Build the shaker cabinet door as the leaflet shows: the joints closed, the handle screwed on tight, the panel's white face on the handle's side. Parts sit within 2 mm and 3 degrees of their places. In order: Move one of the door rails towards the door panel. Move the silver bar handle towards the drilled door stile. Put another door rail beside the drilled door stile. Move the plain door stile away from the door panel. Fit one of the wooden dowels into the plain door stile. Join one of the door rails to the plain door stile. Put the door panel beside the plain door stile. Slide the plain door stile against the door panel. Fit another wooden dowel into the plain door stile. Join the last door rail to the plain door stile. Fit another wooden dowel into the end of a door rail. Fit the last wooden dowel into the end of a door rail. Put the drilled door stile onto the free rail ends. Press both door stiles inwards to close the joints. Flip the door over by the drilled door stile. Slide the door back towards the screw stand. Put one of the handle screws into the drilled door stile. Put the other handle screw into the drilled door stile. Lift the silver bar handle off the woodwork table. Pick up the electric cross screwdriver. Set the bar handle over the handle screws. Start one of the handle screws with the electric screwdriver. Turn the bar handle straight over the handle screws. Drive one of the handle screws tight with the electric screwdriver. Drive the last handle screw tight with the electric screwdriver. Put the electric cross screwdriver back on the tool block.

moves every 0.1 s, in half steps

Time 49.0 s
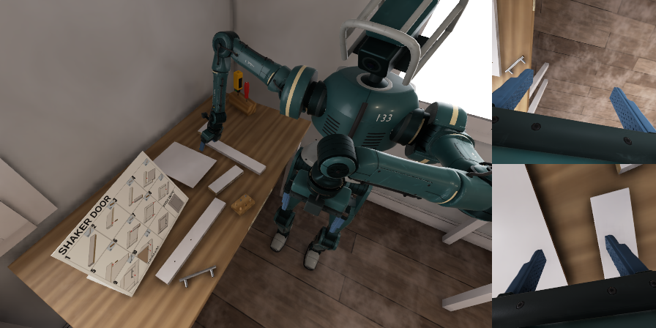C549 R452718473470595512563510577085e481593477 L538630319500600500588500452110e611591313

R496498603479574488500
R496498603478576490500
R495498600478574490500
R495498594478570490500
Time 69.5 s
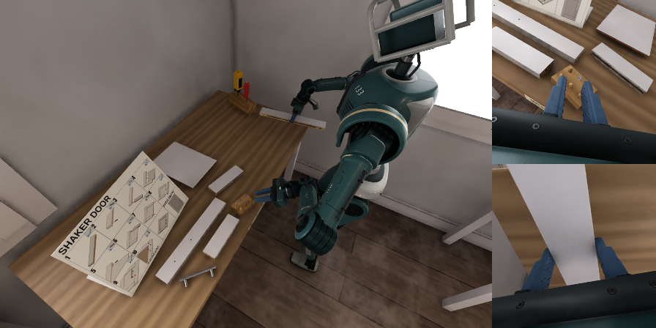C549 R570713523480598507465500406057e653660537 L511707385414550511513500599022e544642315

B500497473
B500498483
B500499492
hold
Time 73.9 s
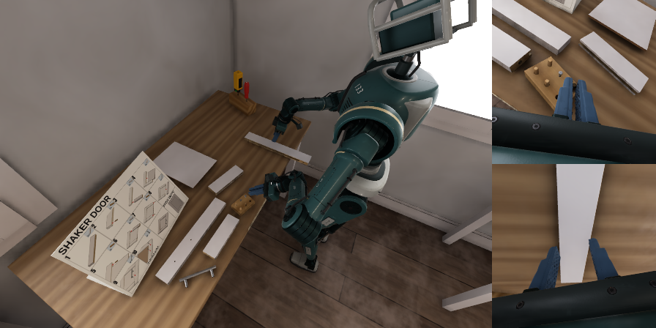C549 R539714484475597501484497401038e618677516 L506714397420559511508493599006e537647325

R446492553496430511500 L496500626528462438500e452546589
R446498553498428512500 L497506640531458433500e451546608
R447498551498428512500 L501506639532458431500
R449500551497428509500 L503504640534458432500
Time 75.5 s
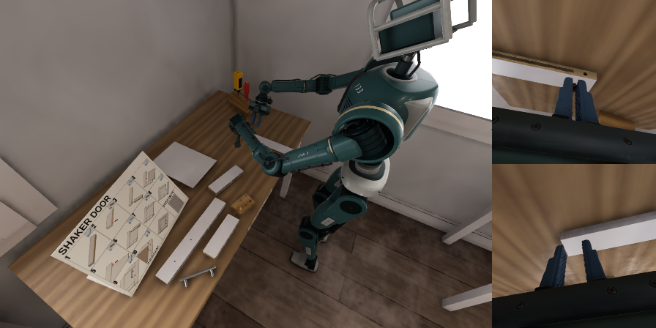C549 R514717509479591463587500450024e600659523 L505716481525587543413501550006e528665392

R498516499 L492514505
R496544499501498498500 L480538514502498501500
R495558496 L474552518
R496548494 L479548516
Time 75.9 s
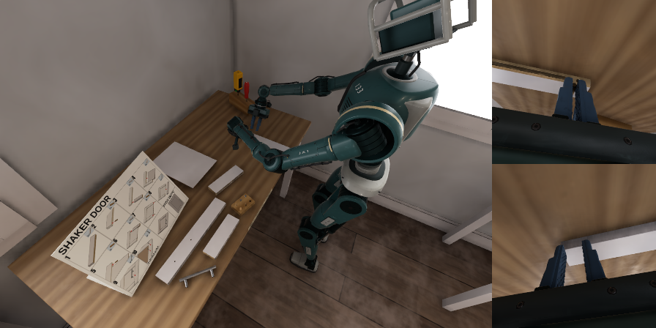C549 R513724508480591463587500451024e598660519 L502722483525586544413500549006e529664397

R498532495 L489538513
R500520496 L497528507
R501512498 L500522504499500502500
L501516503
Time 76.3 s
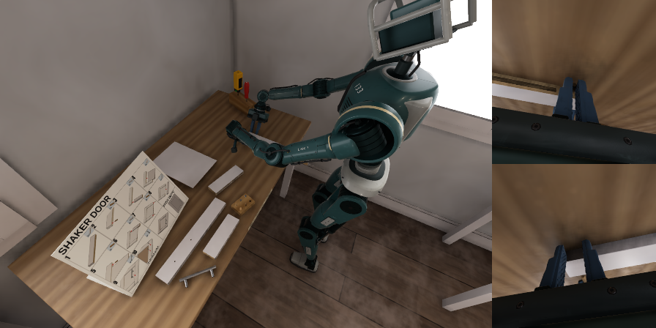C549 R513729507480591463587500451024e596661517 L501729485525586544413500549006e531663403

L501510503
hold
hold
hold
L503500503
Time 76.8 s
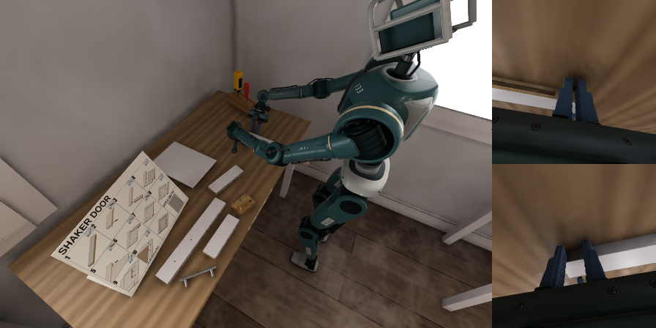C549 R513730507480591463587500451024e596661517 L501730485524587544413500549006e531663404

L506500507
L507500509
L505500508
L506500513
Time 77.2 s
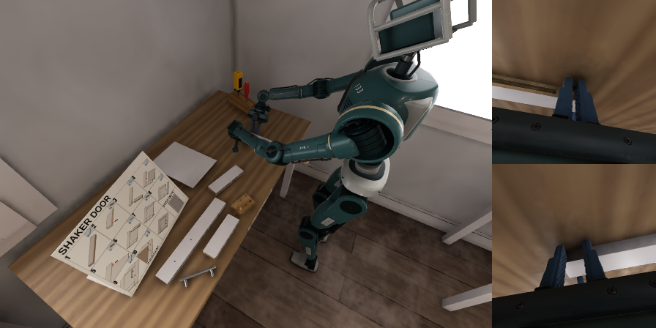C549 R513730507480591463587500451024e596661517 L502730487524587544413500549006e532663405

R498500499 L509500516
R496500494 L511500517
R492500486 L511500517
R489500479 L513500522
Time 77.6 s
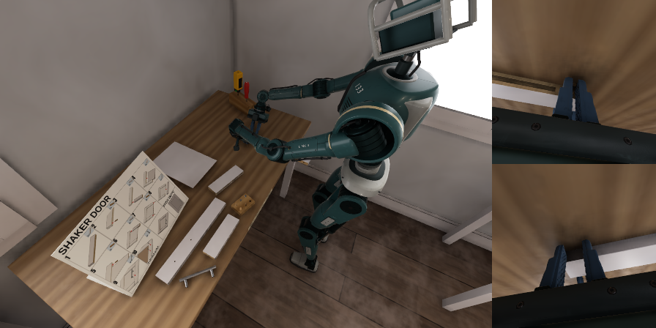C549 R513730508480591465587500450024e596661517 L503730489524587543413500549006e533662407

R486498474 L516500525
R482496468 L519500530
R480496463 L522500534
L519498529
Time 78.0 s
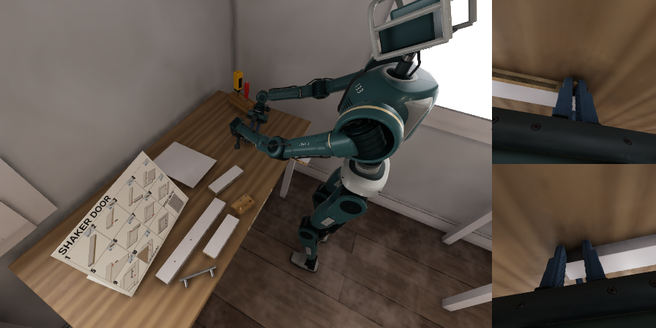C549 R512730507481592466587499450024e595661516 L504730491523588541413500549006e533661410

hold
hold
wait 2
R491494479 L510498508
R497494490 L502498494508500496518
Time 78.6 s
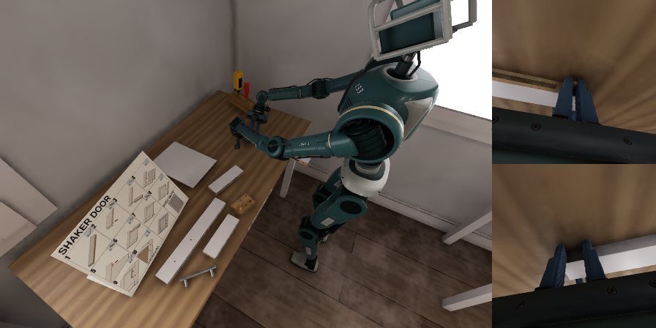C549 R512730507481592466587500450024e595661516 L503730490523588542413500549006e533661409

R502496501 L500498494505500498500
R505500508 L499498497
hold
hold
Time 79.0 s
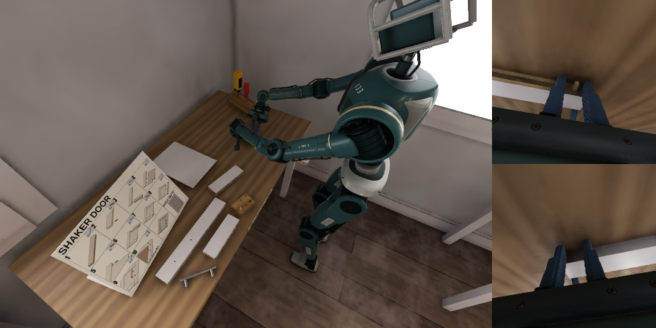C549 R513730507480591464587500451024e596661516 L504730490524587543413500549024e533662407

hold
R502500501 L490502481
L480504467500500500476
R500500500 L483504472
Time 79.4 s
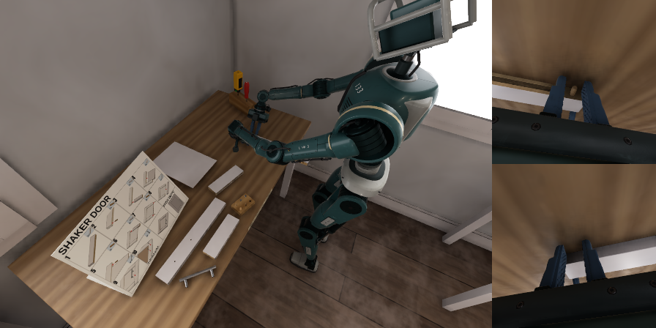C549 R513730508480591463587500451024e596661517 L501731486524587543413500549020e532663405

L493502489
hold
hold
hold
hold
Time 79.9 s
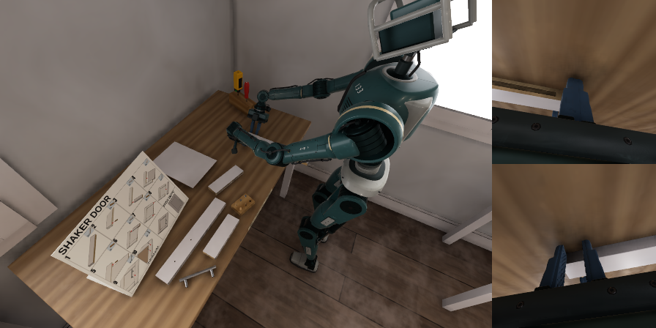C549 R513730507480591463587500451024e596661517 L501731485524587544413500549000e532663404

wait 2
L502502505
L505502508
L508502514
L509502516
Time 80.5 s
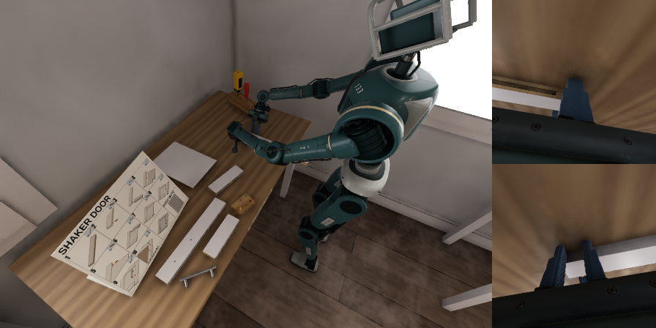C549 R513730507480591463587500451024e596661517 L501731486524587544413500549000e532663405

R498500495 L511502517
R495500492 L511502517
R491500484 L512502519
R488498476 L515502523
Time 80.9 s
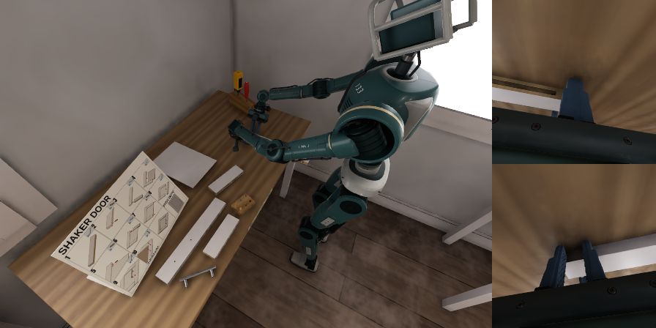C549 R513730508480592465587500450024e596661516 L502731488523587543413500549000e532662407

R485498471 L518500526
R481496465 L519500529
R480496463 L520502531
R477496457 L523502534
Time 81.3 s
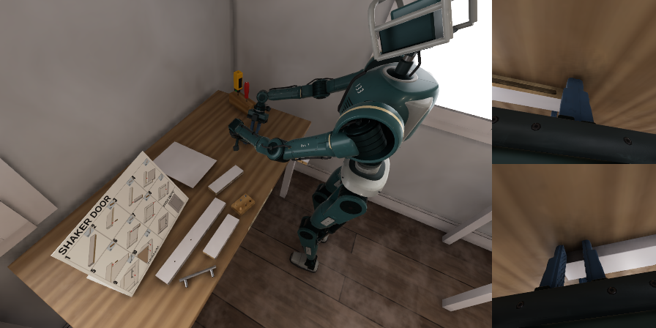C549 R513730508481593467586499450024e595661516 L502731489523588541412500548000e533662408

R476496455 L525500537
R475494452 L527502538
R475494448
R472494445
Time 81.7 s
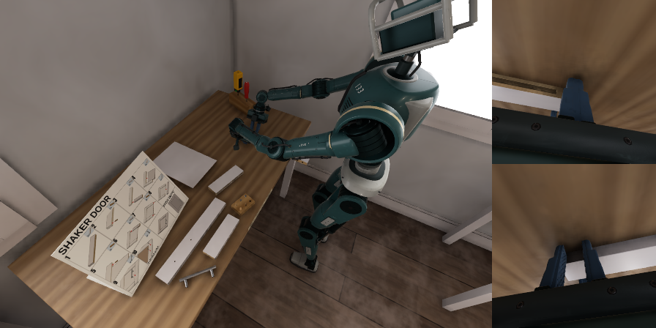C549 R513730508482593469586500449024e595660515 L502731489522589541412500548000e533661409

R472494443
hold
hold
R484494464 L523502525510504495524
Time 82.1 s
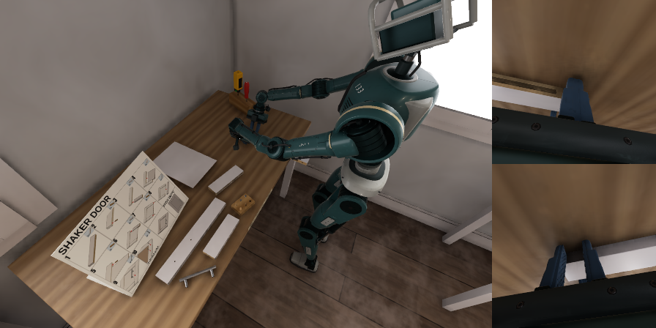C549 R513730508482593469586500449024e594660515 L502731489522589541412500548000e533661409

R492494480 L515502512
R497494490 L507500498
R503496497 L503502486
R504498501 L496502482
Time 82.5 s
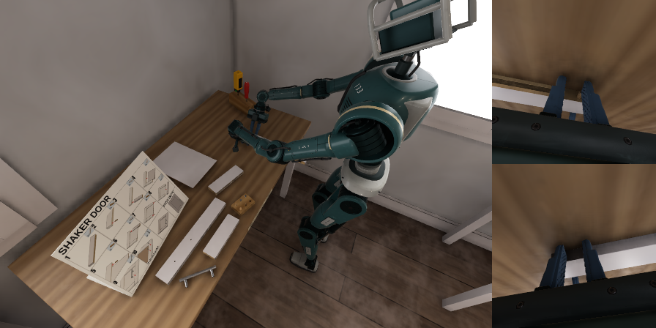C549 R513729507480591464587500451024e596661516 L502731487524587544413499549024e532663406

L492502482
L493502489
L496502494
hold
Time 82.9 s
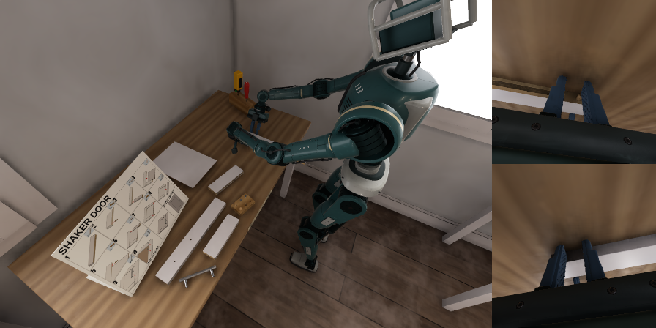C549 R513729508480591463587500451024e596661516 L501731486525586544413499549024e532663404

hold
L499476497498500499540
L498446495497500501540e480494469
L495418485497504503540
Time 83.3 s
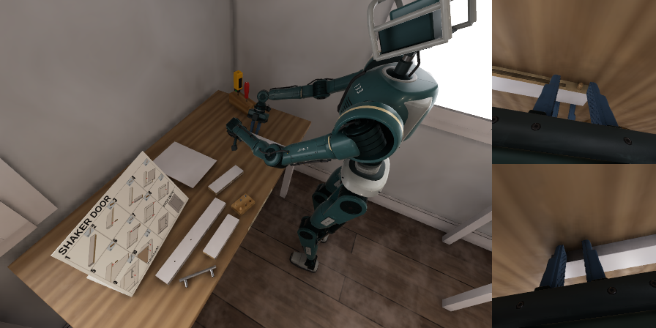C549 R513730508480591463587500451024e596661516 L501723485524587543413499550044e530663401

L493408467495508502540
L484404445495510502537
L478412421494512504500
L472444398492514505500
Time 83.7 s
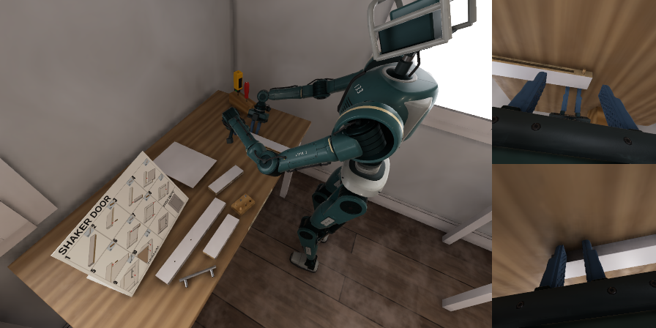C549 R513729508480591463587500451024e596661517 L497705471524590538417499556080e523660389

L468476386492514505500
L463496375492514504500
L464506373492512504500
L466524380492512504500
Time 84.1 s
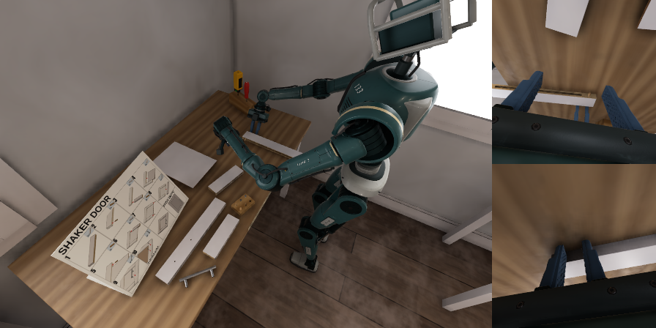C549 R513729508480591463587500451024e596661517 L489704446524592530423499563085e521658371

L467540387492512505500
L475542414492510504500
L482530444495506502500
L493516474497504501500
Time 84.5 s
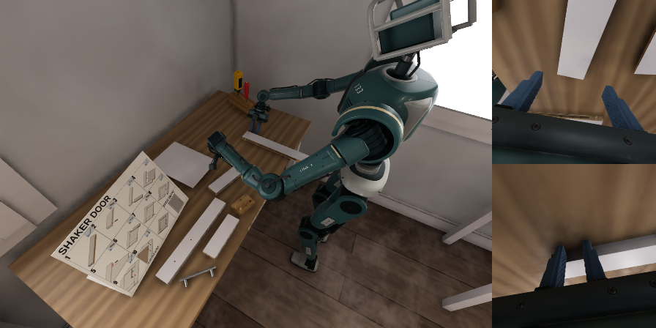C549 R513730508480591463587500451024e596661517 L485712429523594525427500568085e522658361

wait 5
L499500502
hold
hold
hold
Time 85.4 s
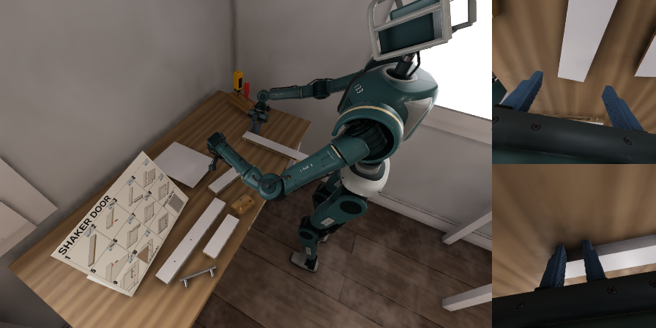C549 R513730508480591463587500451024e596661517 L485712429523594524427500568085e522658361

L502528501
L501556503502500501486
L504568501
L502560501500498500500
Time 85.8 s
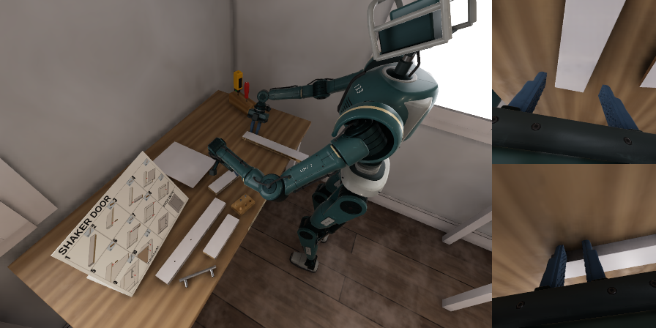C549 R513730508480591463587500451024e596661517 L485721430523594525427500568071e524660362

L501548503
L500534500
L500522500
L500516500
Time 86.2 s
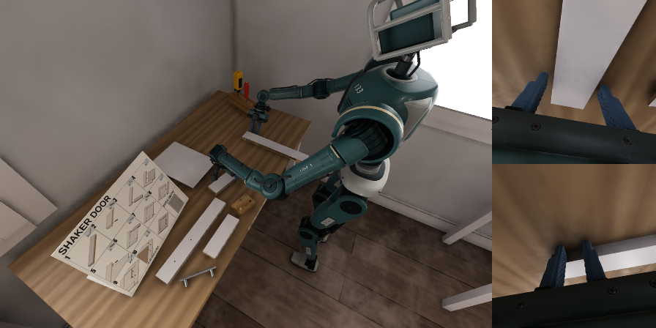C549 R513730508480591463587500451024e596661517 L485729430523594525427500568071e525663365

hold
hold
hold
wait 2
L499500497
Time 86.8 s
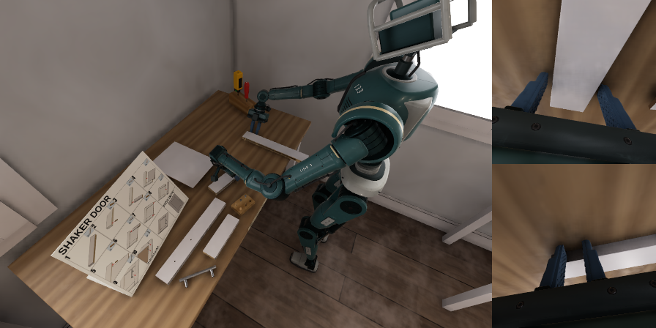C549 R513730508480591463587500451024e596661517 L485730430523594525427500568071e526663365

hold
hold
hold
L500500500501500498460
L500500500501500498460
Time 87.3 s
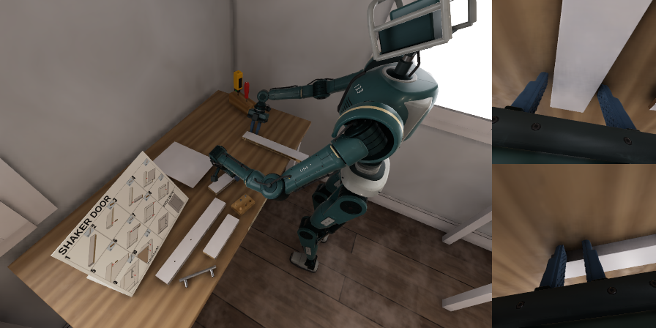C549 R513730508480591463587500451024e596661517 L485730430523594525427500568069e526663365

L499498502500500500460
L499500502499500502460
L500500500500500500490
L500500500500500500490
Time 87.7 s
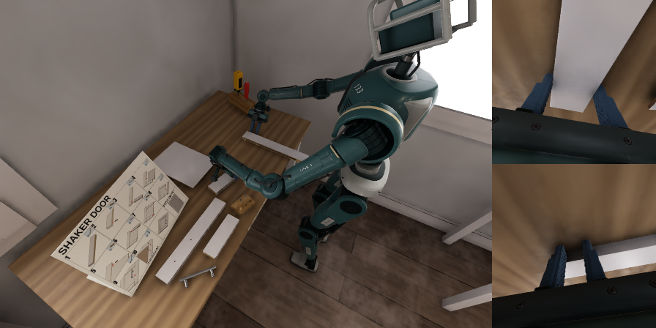C549 R513730508480591463587500451024e596661517 L485730430523594525427500568057e525663365

L500500500500500500490
hold
hold
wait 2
R497500503 L500472504
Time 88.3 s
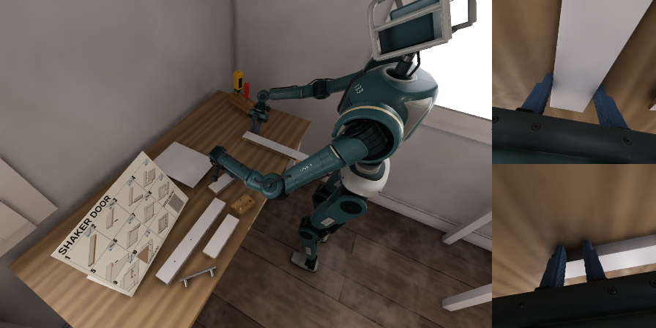C549 R513730508480591463587500451024e596661517 L485730430524594525427500568057e525663365

R495500507 L504448518499498502500
R491500507 L508446559501492503500
R489500507 L517462598500486500500
R490500503 L518480622501484498500e491496582
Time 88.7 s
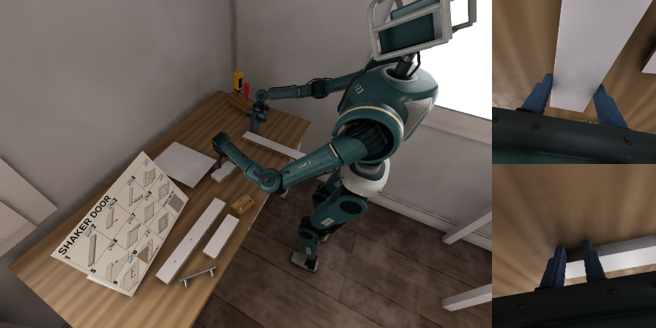C549 R511730509480591463587500451024e594660515 L488720444521594527422500563057e524662370

R494500500 L519494627500482500500
L519506627500482500500
L520514618502484501500
L514516593501488503500
